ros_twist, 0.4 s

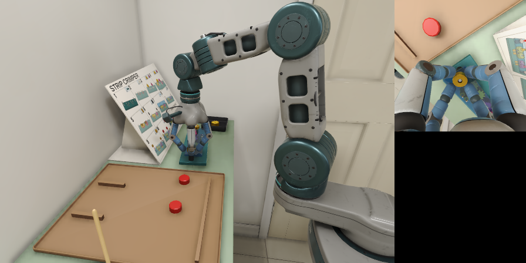R 526 -183 864, 0 0 -100, 27 -96 0, 31, tips 0 -25 157, 24 0 156, 0 25 157, -25 0 157. Base. Camera 377 440 1232, 18 -88 -44, -98 -20 0

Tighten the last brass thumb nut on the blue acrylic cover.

twist: {linear: {x: 0.000, y: 0.000, z: 0.000}, angular: {x: 0.01, y: 0.00, z: 2.09}}
gripper: {position: 0.034}
thumb: {thumb_x: 0.000, thumb_y: 0.000, thumb_z: 0.000}
index: {index_x: 0.003, index_y: 0.000, index_z: 0.002}
middle: {middle_x: 0.000, middle_y: 0.003, middle_z: 0.003}
ring: {ring_x: -0.003, ring_y: 0.000, ring_z: 0.001}
cmd_vel: {linear: {x: 0.000, y: 0.000}, angular: {z: 0.000}}
